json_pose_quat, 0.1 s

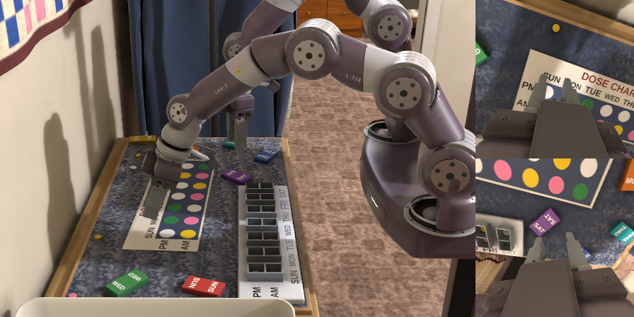R 426 -217 888, 1 0 -100, 35 -94 0, 41. L 600 50 852, 36 3 -93, 10 -99 0, 30. Base. Camera 430 1117 1466, 0 -90 -43, -100 0 0
{"right": {"position": [0.426, -0.217, 0.888], "rotation": [0.001, 0.984, 0.179, 0.004], "gripper": 0.041}, "left": {"position": [0.600, 0.050, 0.852], "rotation": [0.008, -0.981, -0.050, -0.186], "gripper": 0.030}, "base": [0.000, 0.000, 0.000]}

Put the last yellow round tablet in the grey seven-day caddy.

{"right": {"rotation": [0.001, 0.984, 0.179, 0.003]}, "left": {"position": [0.651, 0.060, 0.848], "rotation": [0.005, -0.980, -0.037, -0.194]}}
